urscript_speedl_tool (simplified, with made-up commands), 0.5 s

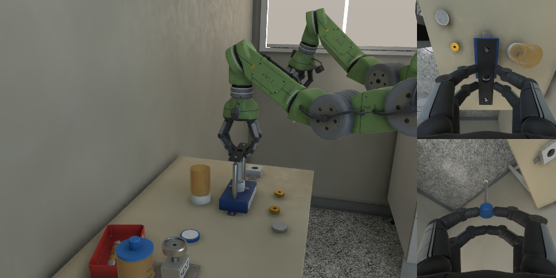R 303 269 1385, -20 94 28, -82 0 -57, 17, tips 18 -16 131, 18 17 131, -18 5 130, -18 -6 130. L 87 364 1011, -1 100 -1, -95 0 30, 24, tips 19 19 146, 18 -21 146, -18 -21 146, -18 20 146. Base. Camera 519, 0 31 95, 100 0 0

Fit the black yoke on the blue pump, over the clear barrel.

right: speedl(in_tool([0.000, 0.000, 0.000, 0.00, 0.00, 0.00]), a=5)
right: rq_move(250)
right: set_thumb([0.000, 0.000, 0.000])
right: set_index([0.000, 0.000, 0.000])
right: set_middle([0.000, 0.000, 0.000])
right: set_ring([0.000, 0.000, 0.000])
left: speedl(in_tool([0.000, 0.001, 0.013, 0.00, 0.00, 0.00]), a=5)
left: rq_move(236)
left: set_thumb([0.000, 0.000, 0.000])
left: set_index([0.000, 0.000, 0.000])
left: set_middle([0.000, 0.000, 0.000])
left: set_ring([0.000, 0.000, 0.000])
set_base([0.000, 0.000, 0.000])
